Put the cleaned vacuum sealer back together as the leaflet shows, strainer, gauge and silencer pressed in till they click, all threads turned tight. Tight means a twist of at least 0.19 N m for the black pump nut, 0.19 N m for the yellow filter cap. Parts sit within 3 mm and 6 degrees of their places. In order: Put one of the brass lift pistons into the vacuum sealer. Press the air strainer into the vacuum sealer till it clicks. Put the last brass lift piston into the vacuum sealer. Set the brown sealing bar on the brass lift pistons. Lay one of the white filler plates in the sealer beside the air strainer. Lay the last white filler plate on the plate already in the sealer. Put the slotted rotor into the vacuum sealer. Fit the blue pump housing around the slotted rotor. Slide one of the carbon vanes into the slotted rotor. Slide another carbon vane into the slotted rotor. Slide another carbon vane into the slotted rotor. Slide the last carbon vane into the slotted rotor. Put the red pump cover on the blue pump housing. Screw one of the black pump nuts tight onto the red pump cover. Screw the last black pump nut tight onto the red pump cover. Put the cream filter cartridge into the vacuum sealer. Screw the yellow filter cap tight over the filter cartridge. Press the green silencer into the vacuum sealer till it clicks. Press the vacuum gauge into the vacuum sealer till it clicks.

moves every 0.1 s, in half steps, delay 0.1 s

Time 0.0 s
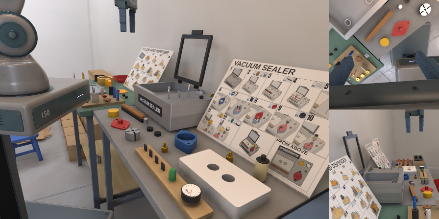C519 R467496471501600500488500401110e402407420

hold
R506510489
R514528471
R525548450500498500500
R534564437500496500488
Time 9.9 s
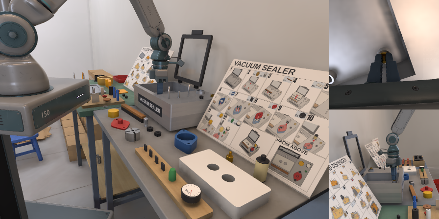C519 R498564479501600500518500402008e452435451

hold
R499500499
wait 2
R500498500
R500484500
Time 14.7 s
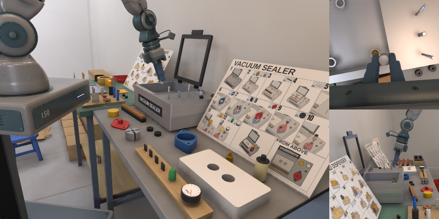C519 R502542476530595512538500407016e435419441

R563522605501492499500
R561534604501492499500
R559542598501494499500
R551552583500494500500
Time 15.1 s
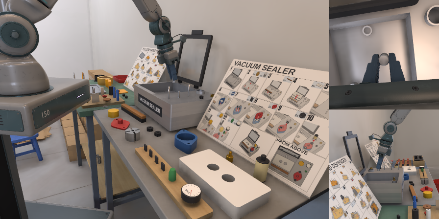C519 R516546498530594514543500410016e445431453

R538558563
R522556534501498499500
R508548509
R501528499
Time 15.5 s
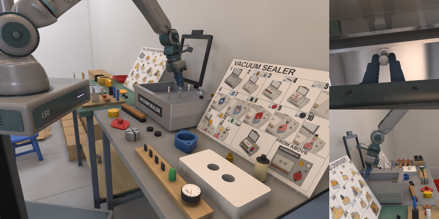C519 R524557512529595515546500411016e454445462

R499512499
hold
R499500499
hold
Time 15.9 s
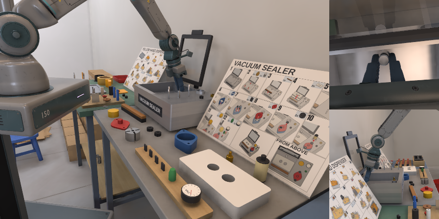C519 R524561512529594516546500411016e455447463

hold
R500502500
R501506501
R501510501
R500510500
R500510500
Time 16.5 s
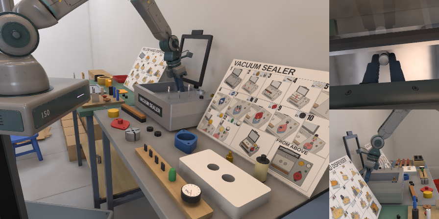C519 R524562512529594516546500411016e455448464

R500510500
R500514500
R500518500
R503512500
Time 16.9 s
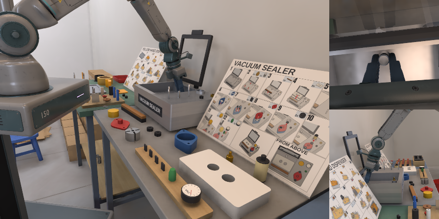C519 R524564512529594516546500411016e456449464

R501514499
R501518499
R500524500
R500528500
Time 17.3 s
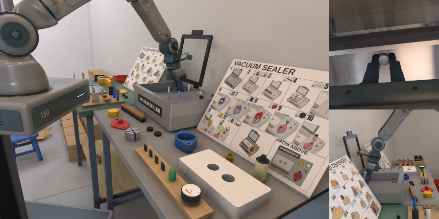C519 R524565512530594516546500411016e456449465

R501502501
hold
hold
R501502499
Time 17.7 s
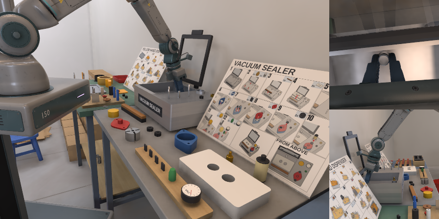C519 R524565512530594516546500411016e456449465

hold
hold
R500500500500500500500
hold
hold
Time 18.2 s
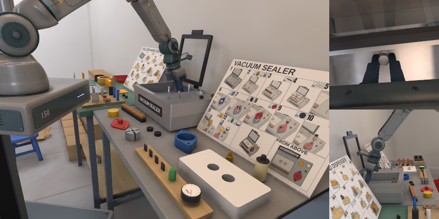C519 R524565512530594516546500411016e456449465

hold
R500500500500500500512
hold
hold
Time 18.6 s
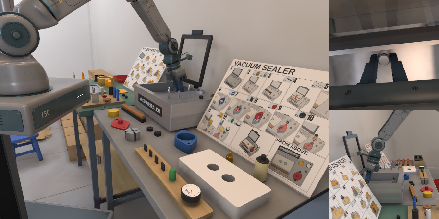C519 R524565512530594516546500411028e456449465

hold
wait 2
R500472500500500503500
R500444497
R504426483499500501500
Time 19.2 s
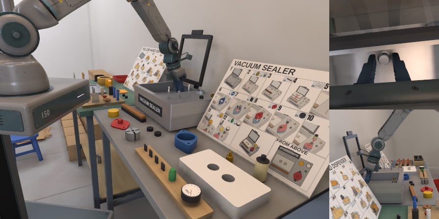C519 R524563512529594516546500411028e455448464

R507428466497500503500
R516436434497502506500
R522448402497504508500
R524464384497504508500
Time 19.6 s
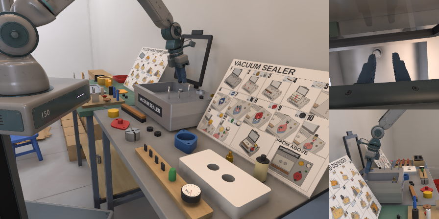C519 R526548505528595514545500411028e453439456

R526476382497504508500
R527486381495504510500
R527490378495504510497
R527496378495504510500
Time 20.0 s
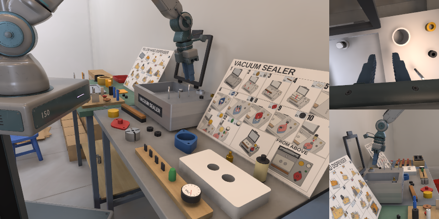C519 R531542480522597511543500410028e455433441

R526500380497504508500
R529506380497504508500
R527510378494504508500
R526514380495506510500
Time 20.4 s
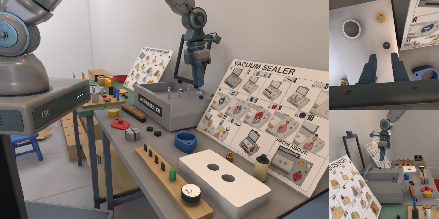C519 R537542454516598508540501408025e459433428

R527518381495506510500
R527524381497504508500
R526532382497504508500
R525538385497504508500
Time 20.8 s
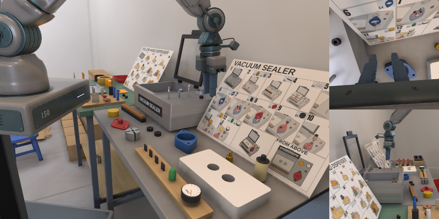C519 R542546429509599504537500407025e465437417

R525544388495504507500
R524554392495504507500
R522562399495504507500
R520568415497502506500
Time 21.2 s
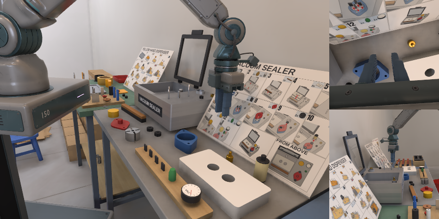C519 R547555405503600501534500406025e473447406

R516566434498502504500
R511556455
R506546473499500501500
R502526487499500501500
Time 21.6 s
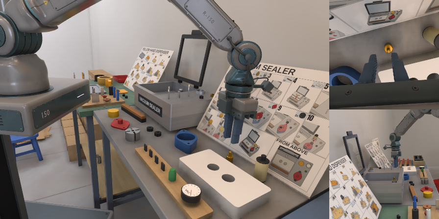C519 R551569390500600500532500405025e479460399

hold
hold
hold
R501510501500500497500
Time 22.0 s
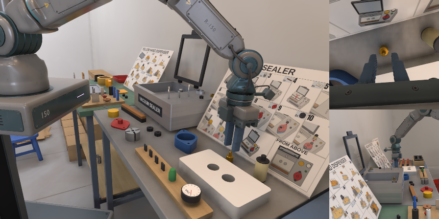C519 R551572388499600499532500405025e480463398

R501520501500502497500
R499526501
R500522500
R500516500
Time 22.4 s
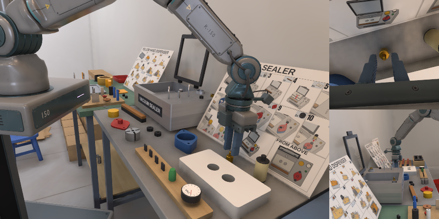C519 R551576388500600500532499405025e481464398

R500512500
hold
R500502500
R500500500500500500475
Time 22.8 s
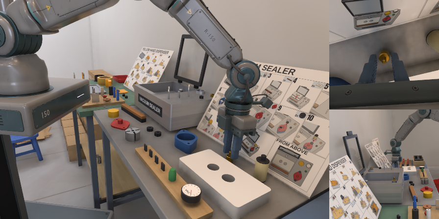C519 R551578388500600500532499405025e482466398

hold
hold
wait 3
R500488500
R500472503
